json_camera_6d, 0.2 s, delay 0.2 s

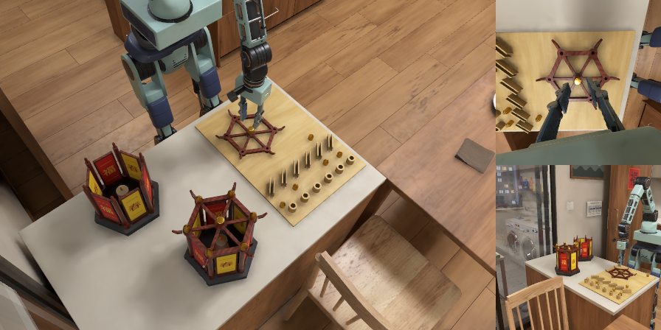R 8 -154 1372, -5 53 85, -82 -50 26, 40. Base. Camera 1190, 4 -52 -85
{"arm": {"position": [0.008, -0.154, 1.372], "rotation": [-0.564, 0.686, -0.460, -0.824, -0.503, 0.260], "gripper": 0.040}, "base": [0.000, 0.000, 0.000]}

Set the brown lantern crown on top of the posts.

{"arm": {"position": [0.011, -0.146, 1.388], "rotation": [-0.558, 0.695, -0.454, -0.829, -0.493, 0.264], "gripper": 0.040}, "base": [0.000, 0.000, 0.000]}
